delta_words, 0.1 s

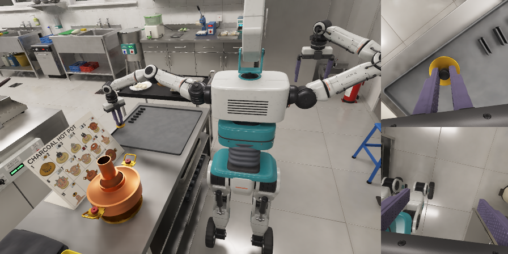R 591 530 1131, 0 100 0, 97 0 -24, 128. L -536 797 1254, 0 100 1, 71 -1 71, 19. Base. Camera 859, -5 57 82, 100 8 0

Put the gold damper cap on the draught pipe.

R right 0 tipaway 0 L right 11 up 39 near 27 tipnear 1 close 18
